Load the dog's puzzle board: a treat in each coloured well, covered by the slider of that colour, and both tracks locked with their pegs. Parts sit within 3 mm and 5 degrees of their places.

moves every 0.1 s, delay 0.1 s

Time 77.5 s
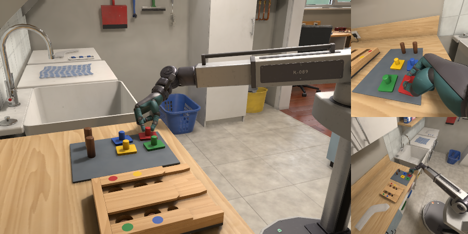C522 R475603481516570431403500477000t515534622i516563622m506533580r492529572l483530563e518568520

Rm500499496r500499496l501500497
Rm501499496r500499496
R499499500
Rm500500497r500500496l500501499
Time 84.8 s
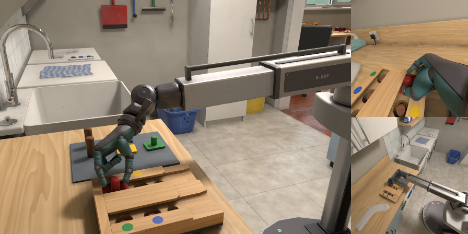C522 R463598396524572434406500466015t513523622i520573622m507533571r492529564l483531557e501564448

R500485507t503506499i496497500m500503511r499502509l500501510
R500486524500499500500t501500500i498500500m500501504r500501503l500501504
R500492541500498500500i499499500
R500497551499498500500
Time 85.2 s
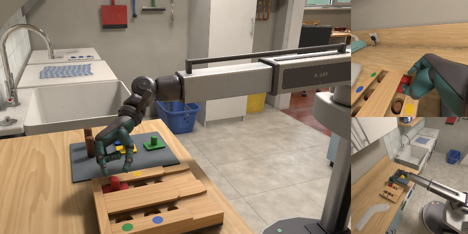C522 R463594403524572435406500465015t515525622i516574623m506536586r492531578l482532569e501560452

R502499554499498500500t500498500
R505500555499497499500
R509500554
R513500553500498500500
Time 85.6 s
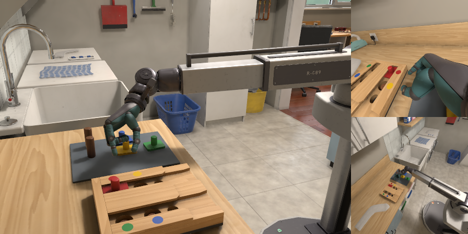C522 R465593426527571434407500462018t515522622i515573623m506536587r492531578l482532570e501560472

R516501552500497500500
R519501551
R520501551500498499500
R520504548500498499500
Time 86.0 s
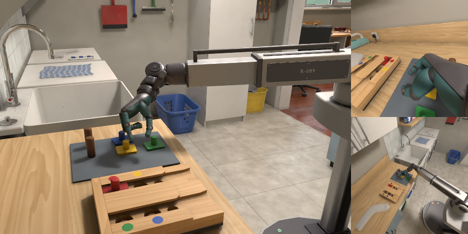C522 R473593448528570435408499460018t515522622i515573623m506536587r492531578l482532570e507560492

R518507542500498499500
R513510530
R507512517
R502508507500499500500
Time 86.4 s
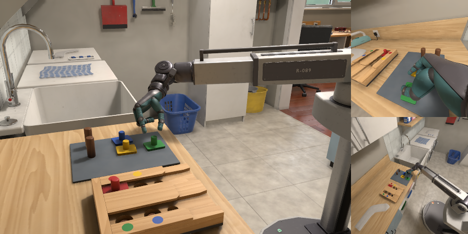C522 R480596464530570435409500458018t515522622i515573623m506536587r492531578l482532570e514562507

R500503502
hold
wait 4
R500500499
hold
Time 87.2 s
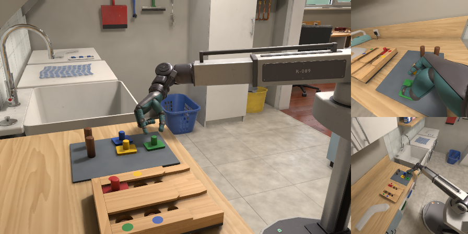C522 R481598465530570435409500458018t515522622i515573623m506536587r492531578l482532570e514564509

hold
hold
R500507500
R500513500500501500500
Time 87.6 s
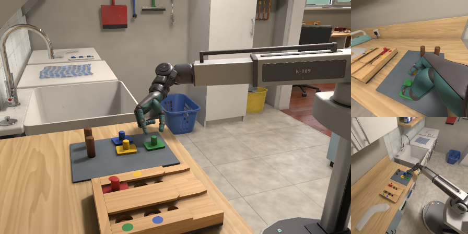C522 R481598465530570435409500458018t515522622i515573623m506536587r492531578l482532570e514564508

R500514500
R500512500500502500500
R500507500
hold
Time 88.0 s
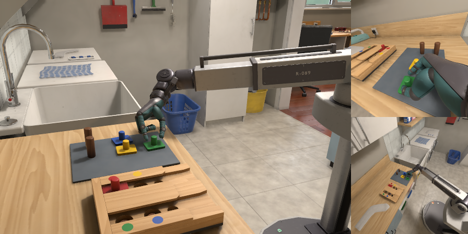C522 R481604464529570434409500459018t515522622i515573623m506536587r492531578l482532570e515568508

hold
hold
R500501500
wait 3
R499500501t500503500i500493499
Rt500505500i500491499
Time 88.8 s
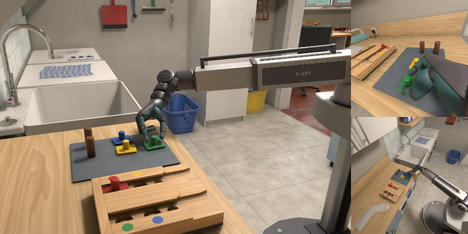C522 R481604464529570434409500459018t515522622i515573623m506536587r492531578l482532570e516569508

Ri500493499
Rt500504500i500498500
Rt500504500
Rt500504500
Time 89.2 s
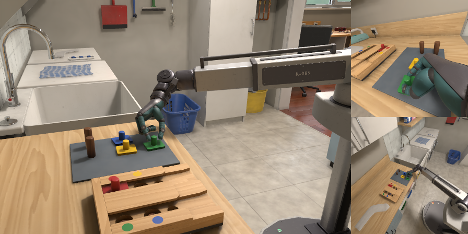C522 R481604465529570435409500459009t515527622i515565622m506536587r492531578l482532570e516569508

Rt500504500i500498500
Rt500504500
Rt500504500i501498500
Rt500502500i501496499
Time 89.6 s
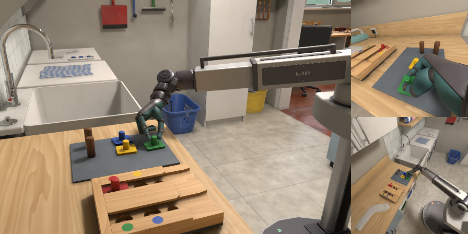C522 R481604465529570435409500459005t515531622i515565623m506536587r492531578l482532570e516569508

Rt500504498i500495499m500500499r500500499
Rt501509497i501490498m500499496r500499496l501500497
Rt501515494i502486496m500498496l502499496
Ri502486497m500498496r500499496
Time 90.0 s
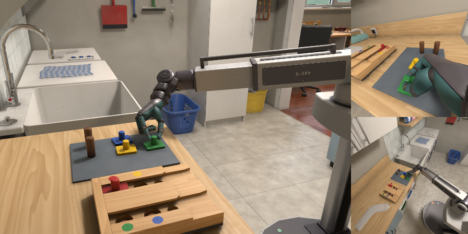C522 R481604465529570435409500459002t515532622i516563622m506536585r492531577l482532569e516569508

Rm500498496r500499496l502499496
Rm500498496r500499496l501499496
R499498500m500499496r500499496l501499496
R499494500t502514495m501499496r500499496l501499496
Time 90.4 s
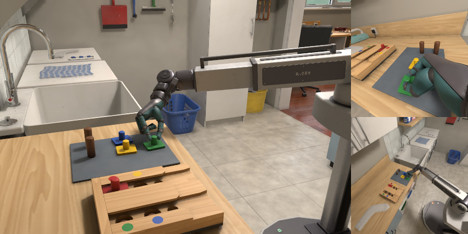C522 R481604465529570435409500459000t515533621i516562622m506533580r492530573l483531564e516569508

R500494500m501499496r500499496
R500497500m500499496r500499496l500500498
Rm500499496r500499496l500501498
hold
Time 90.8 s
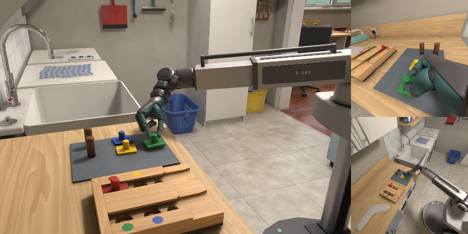C522 R481602465529570435409500460000t515533621i516562622m507532575r492528568l484530560e516567508

Rm500500497r500500497l500501499
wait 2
R502491498m500501498r500501498l501500500
R506482494
R516479483
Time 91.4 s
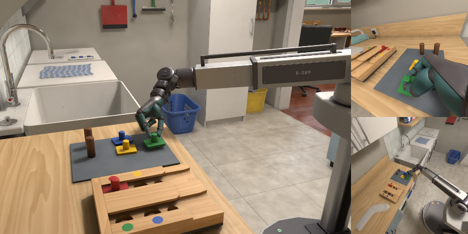C522 R481601464529570434409500460000t515533621i516562622m507532571r492528565l483531557e516566508

R527481472500501500500
R534487465
R537493461499501499500
R537498459499501499500
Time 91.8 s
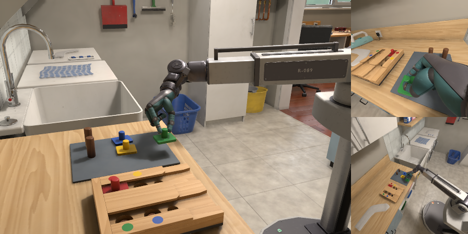C522 R492593453528570435408499460000t515533621i516562622m507533570r493529565l483531557e527559498

R536500458500501500500
R533500457500501500500
R530500454499502500500
R526500451
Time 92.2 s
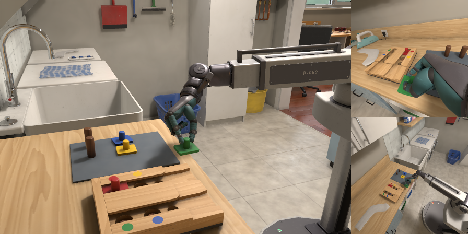C522 R507592435527570434407500462000t515533621i516562622m507533570r493529565l483531557e543559483

R523500450499501499500
R520500449500501499500
R518500448500502500500
R515501450
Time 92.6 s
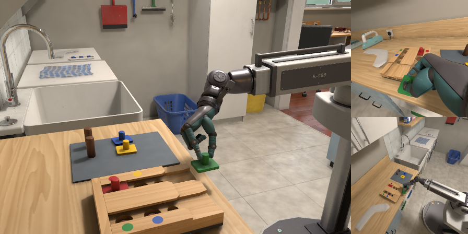C522 R518592413526570433407500464000t515533621i516562622m507533570r493529565l483531557e554559466

R513502454499501500500
R509502465t503514495i502488497r499500498
R506503479499501500500
R502502490
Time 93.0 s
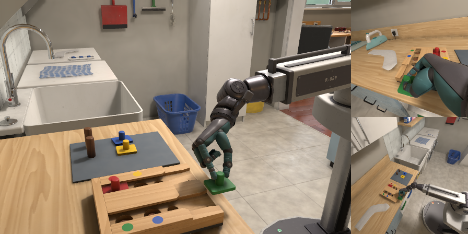C522 R524593394525570432406500466000t515533621i516562622m507533570r492529565l483531557e559560450

R500501498
hold
R499500501
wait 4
R499500502
hold
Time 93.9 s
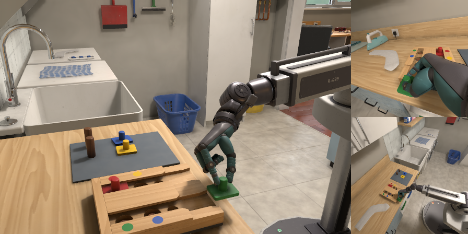C522 R525594391524569432406500466000t516532622i516562622m507533570r492528564l483531557e560560448

hold
hold
R498507500500499501500
R496513500500498502500
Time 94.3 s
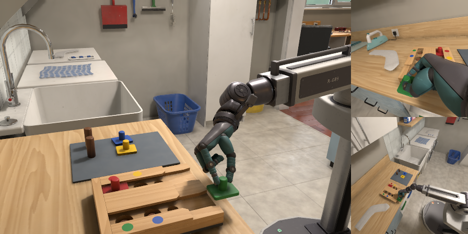C522 R524594391524569432406499466000t516532622i516562622m507533570r492528564l483531557e560560448

R489513497
R480508494499499501500
R474505492
R471503491
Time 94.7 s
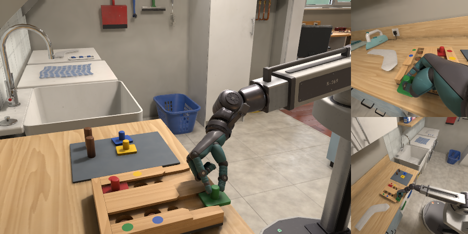C522 R519599389524569432407497464000t517532622i516562622m507533570r492528564l483531557e555565447

R468502489
R465501488
R463501487t499515495
R461501486
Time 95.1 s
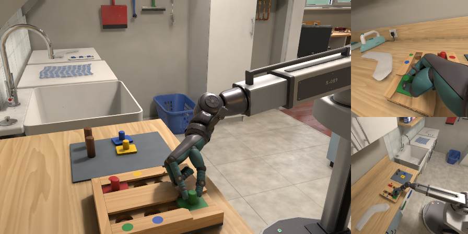C522 R505599384524569432407497464000t518532622i516561622m507533570r492528564l483531557e542566442

R459500485
R459500485
R458500485
R461500486
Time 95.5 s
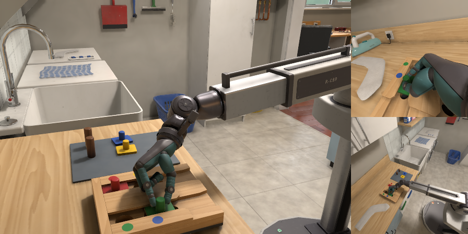C522 R488599378524569432407497464000t517533622i516562622m507533570r492528564l483531557e525566436

R466500488t499512496i501491498
R473500491t499508498i500495499
R480500493t499506498i500497499l500500501
R486500495m500500502r500501499l500500502
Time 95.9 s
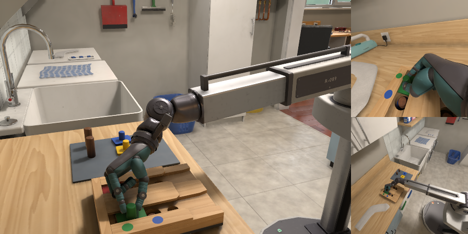C522 R474599373524569432407497464000t516532622i516562622m507533570r492528564l483531557e511566430

R492500498m500500503r500501500
Rl501500503
Rt500508498
Rt500509497i501494499l501500501
Rt498492500i500503500m500500499r499500498
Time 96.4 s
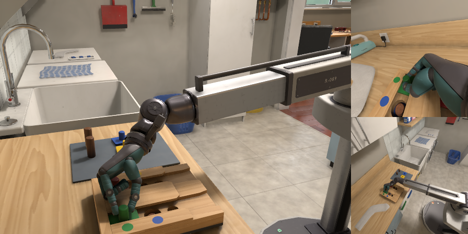C522 R472599372524569432407497464001t516532622i516562622m507533573r492529566l483531559e507566429

Rt498491500
Rt498490500
Rt498491500i500503501r500500498
Rt499497500i502503501
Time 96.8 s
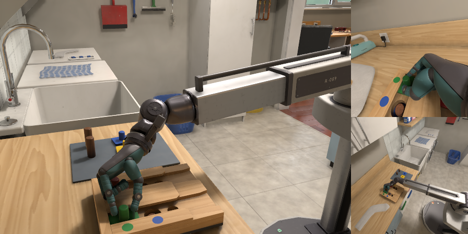C522 R472599372524569432407497464011t514523622i516565623m507533572r492529565l483531558e507566429

Rt499500500
Ri502503500
Ri502503500
Ri502503500
Ri502503500
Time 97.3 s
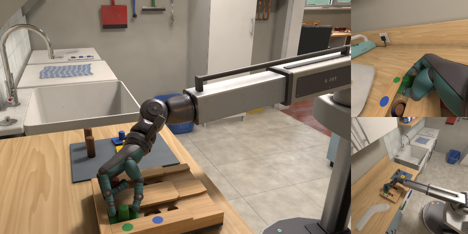C522 R472599372524569432407497464015t513521622i519569623m507533572r492529565l483531558e507566429

Ri502503500
Ri501503500
Ri501503500
R500498501t502501500i495501499m499504515r499502513l499502513
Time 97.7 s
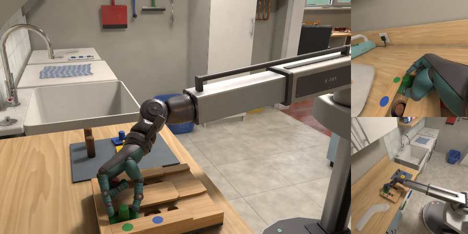C522 R472599372524569432407497464017t513521622i521573623m507533572r492529565l483531558e507566429

R500491501t503504500i495499500m499503514r499502512l499502512
R499484505t502509498i496493499m500502509r499501507l500501508
R496484521500499500500t501500500i498501500m500501504r500501503l500501504
R492488538500498500500i499502500m500501502
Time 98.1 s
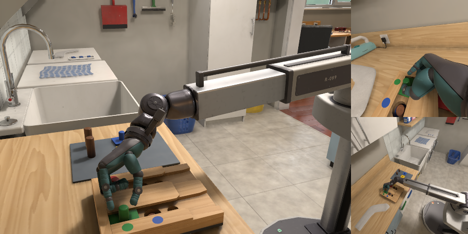C522 R472595373524569432407497464011t515527621i516570623m506535585r491531576l482532569e508563429

R490493548500498499500i499503500
R490496552500498499500
R490498553500497499500
R489499552l501500500
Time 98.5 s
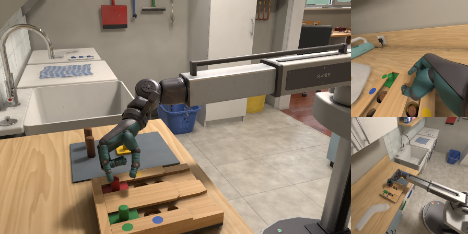C522 R468592394526569433408498461017t515523622i515573623m506536587r492531578l481532571e504560446

R489499553500498500500
R490500552500497500500
R489500553501497499500
R489500552501498499500
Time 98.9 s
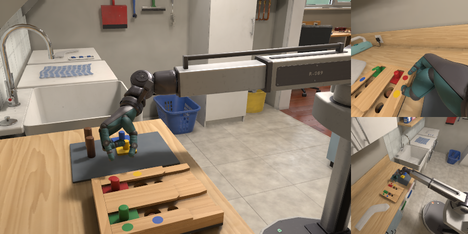C522 R464592417529569434409498458017t515522622i515572623m506536587r492531578l482532571e499560466

R490500552500498499500
R490500553500498500500
R489500553500497500500
R489501552
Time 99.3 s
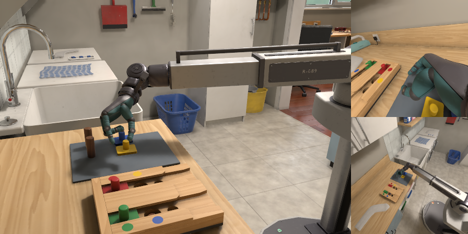C522 R460592439531569435411498455017t515522622i515572623m506536587r492531578l482532571e493559485

R489502551501498499500
R490503552501497499500
R491506548
R491510544500498500500
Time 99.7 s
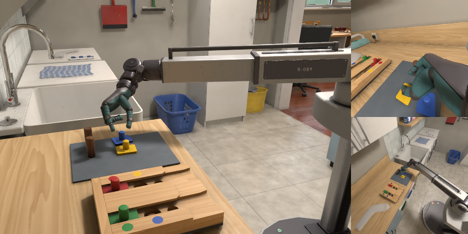C522 R456593462534569436412499452017t515522622i515572623m506536587r492531578l482532571e487560505

R494512530
R497512515
R499508506
R499503502
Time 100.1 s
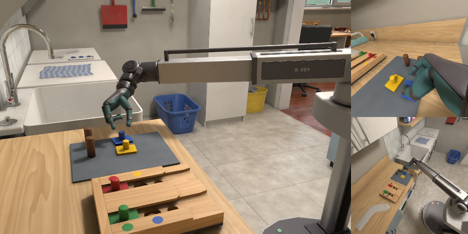C522 R454598473535569437413499451017t515522622i515572623m506536587r492531578l482532571e484564517

hold
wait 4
R500500499
hold
R500500499
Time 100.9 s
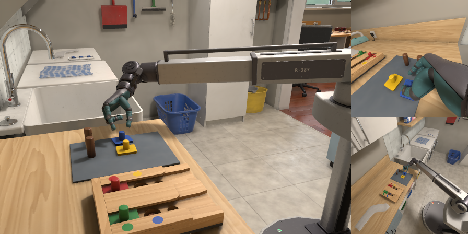C522 R454598473535569437413499451017t515522622i515572623m506536587r492531578l482532571e484565517

hold
hold
R500506501
R500512501
R499513501
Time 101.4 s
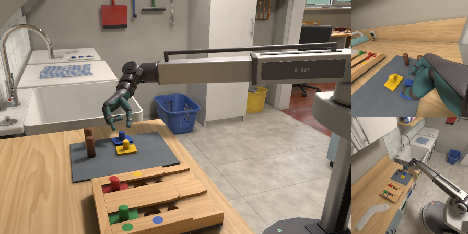C522 R454599473535569437413499451017t515522622i515572623m506536587r492531578l482532571e484566517

R499512501
R500508501
hold
hold
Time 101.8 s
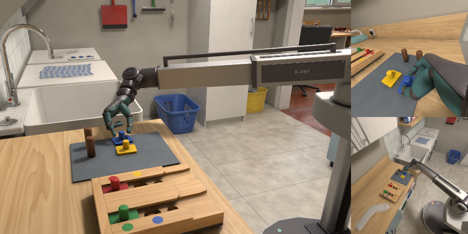C522 R454604473535569437413499451017t515522622i515572623m506536587r492531578l482532571e484570517

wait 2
Rt500503500i500498500
Rt500505500i500497500
Ri500497500
Rt500504500i500497500
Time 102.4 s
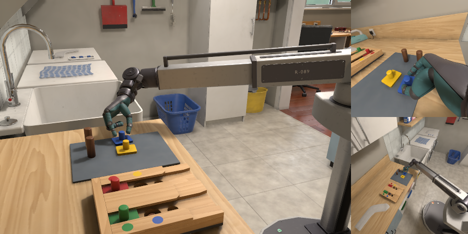C522 R454604473535569437413499451013t515526622i515570623m506536587r492531578l482532571e484570517

Rt500503500i500496500
Rt500503500i500496500
Rt500504500i501496499
Ri501496499
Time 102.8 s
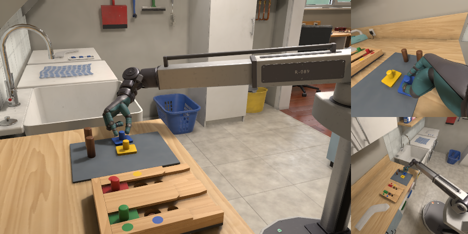C522 R454604473535569437413499451008t515529622i515567623m506536587r492531578l482532571e484570517

Rt499504500i500498500
Rt499500500i500505501
Rt500505498i500499500m500499498r500500498l500500499
Rt501513496i501490498m500498496r500499496l501499497
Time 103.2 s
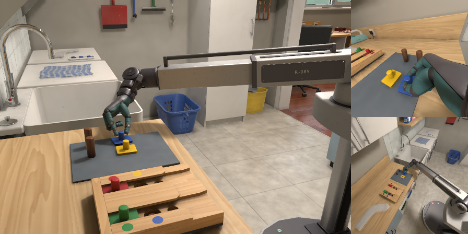C522 R454604473535569437413499451005t515532622i516567623m506536587r492531578l482532570e484570517

Rt502515495i502485497m500498496r500499496l502499496
Rm500498496r500499496l502500496
Ri502486497m500498496r500499496l502500496
Rm500499496r500499496l501499496
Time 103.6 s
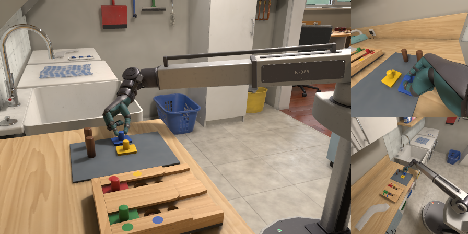C522 R454604473535569437413499451000t515535621i516564623m506534582r492530574l483531566e484570517

R499498500t502513495m500499496r500499496l501499496
R499495500m501499496r500499496l501499496
R500494500m501499496r500499496
Rm500499496r500499496l500500498
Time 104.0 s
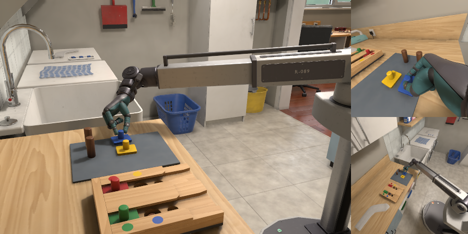C522 R454603473535569437413499451000t515535621i516564623m507533578r492529570l484530561e484569517

R500499500m500499496r500499496l500501498
hold
Rt501514495m500500497r500500497l500501499
hold
hold
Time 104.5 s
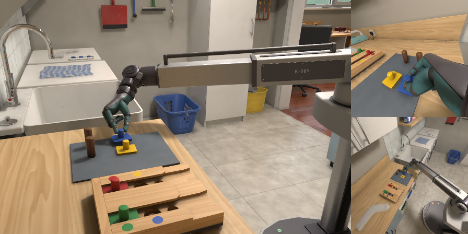C522 R454602473535569437413499451000t515535621i516564623m507532572r492528566l483531558e484568517

R501491498500501499500m500501498r500501498l501500500
R504481494
R512476482
R519476469
